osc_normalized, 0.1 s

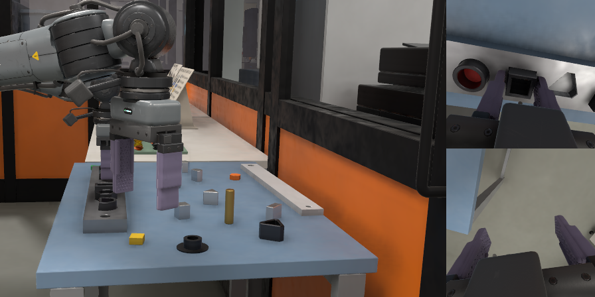R 330 -376 152, 0 0 -100, 51 -86 0, 94. L 275 253 40, 0 -1 -100, 0 -100 1, 43. Base. Camera 290 -1086 333, 20 97 -17, 98 -19 3

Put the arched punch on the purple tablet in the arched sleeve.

[0.000, 0.000, 0.000, 0.000, 0.000, 0.000, -1.00, 0.009, 0.004, 0.062, 0.000, 0.000, -0.014, 0.09, 0.000, 0.000, 0.000]
